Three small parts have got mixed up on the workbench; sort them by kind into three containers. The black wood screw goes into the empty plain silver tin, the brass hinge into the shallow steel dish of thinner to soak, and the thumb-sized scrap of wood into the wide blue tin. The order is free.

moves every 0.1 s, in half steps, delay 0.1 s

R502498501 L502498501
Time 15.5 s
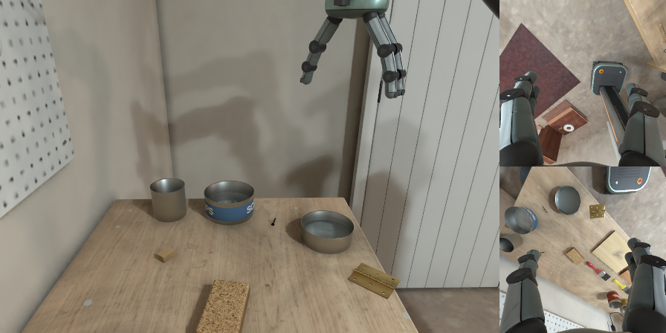C524 R535521381500600500572500430126t500425646i512574647m488574647e595468434 L689549235500600500428500570126t500575645i512426647m488426647e751461274

hold
hold
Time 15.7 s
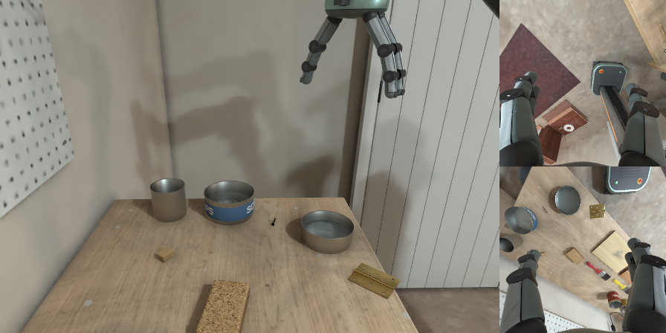C524 R535521381500600500572500430126t500425646i512574647m488574647e595468434 L689549234500600500428500570126t500575645i512426647m488426647e751461274

hold
R504498502
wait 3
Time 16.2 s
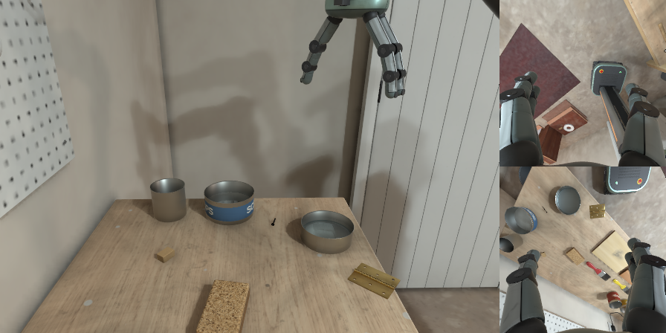C524 R535521381500600500572500430126t500425646i512574647m488574647e595468434 L689549234500600500428500570126t500575645i512426647m488426647e751461274

hold
R504500502500498500500t500501500i500499500m500499500
R514506498500488500500t500509500i500491500m500491500
R526510492500474500500t500512500i500488500m500488500
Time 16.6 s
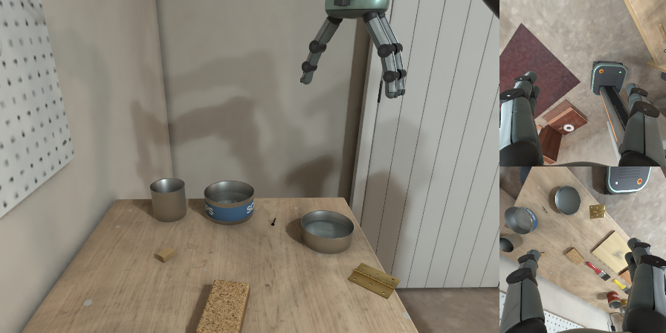C524 R535521381500600500572500431126t500425646i512573647m488573647e595468434 L689549234500600500428500570126t500575645i512426647m488426647e751461274

R530512492500458500500t500511500i500489500m500489500
R530512492500444500500t500508499i500490499m500490499
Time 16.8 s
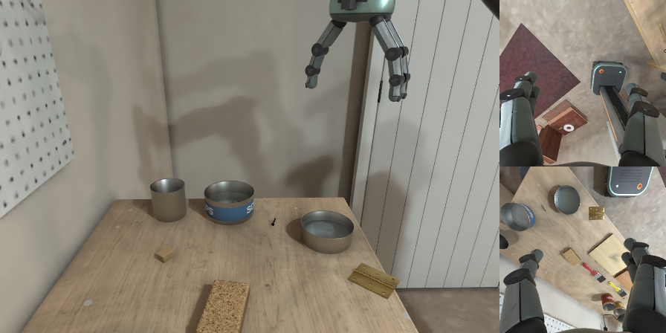C524 R538523380500600500578500438116t500433646i512566647m488566647e595468436 L689549234500600500428500570126t500575645i512426647m488426647e751461274

R528512491500440500500t500507500i500489500m500489500
R528512491501438498500t500506500i500489500m500489500
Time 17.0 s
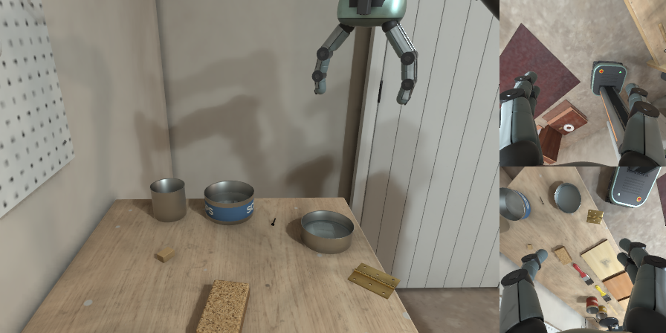C524 R541524379500600501589500455105t500438646i512560647m488560647e596469437 L689549234500600500428500570126t500575645i512426647m488426647e751461274

R528514491501438498500t500506500i500488500m500488500
R528514491499438497500t500507500i500489497m500489497
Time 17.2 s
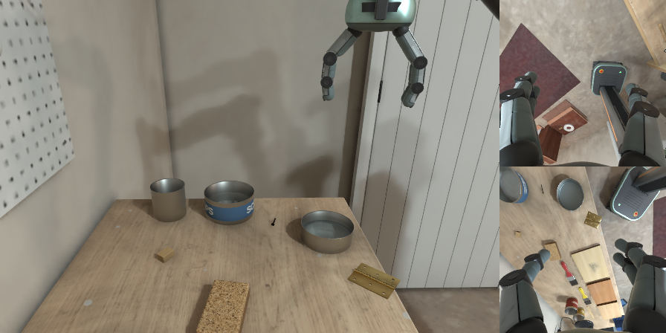C524 R544526378500600501597500477094t500442646i512553647m488553647e597469437 L689549235500600500428500570126t500575645i512426647m488426647e751461274

R530512492498438499500t500507500i500489493m500489493
R528512493498440499500t500508500i500488487m500488487
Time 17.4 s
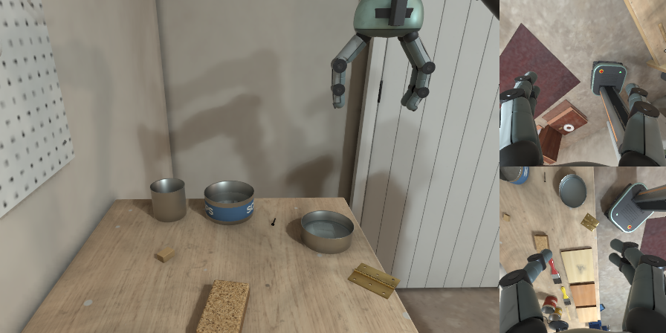C524 R547528377501600501600499501083t500445646i512546646m488546646e597469438 L689549234500600500428500570126t500575645i512426647m488426647e751461274

R528512493501438498500t500509498i500488486m500488486
R528512491501438498500t500509494i500489490m500489490
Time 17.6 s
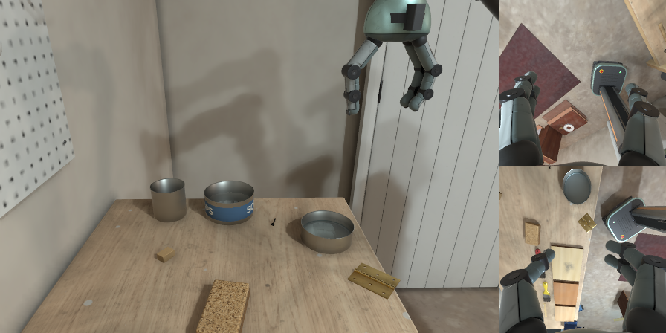C524 R550529376501600501597499524071t500450646i512538641m488538641e597469439 L689549234500600500428500570126t500575645i512426647m488426647e751461274

R528514491498438499500t500509491i500489495m500489495
R530514492498440499500t500510488i500490499m500490499
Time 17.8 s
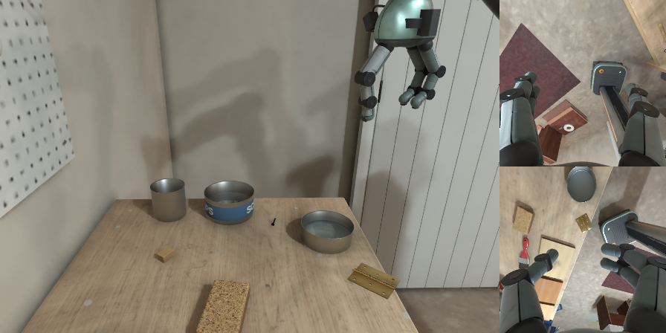C524 R552531375501600502589498546058t500456644i512531632m488531632e598468439 L689549235500600500428500570126t500575645i512426647m488426647e751461274

R530512492501454498500t500511489
R528512493501468498500t500510492i500495500m500495500
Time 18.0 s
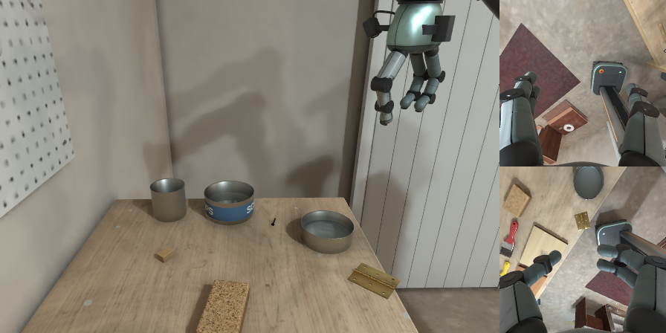C524 R555533374501600502576498565046t500462637i512525631m488525631e599469440 L689549234500600500428500570126t500575645i512426647m488426647e751461274

R518508495498484499500t500508496i500495500m500495500
R507500499498496499500t500506499
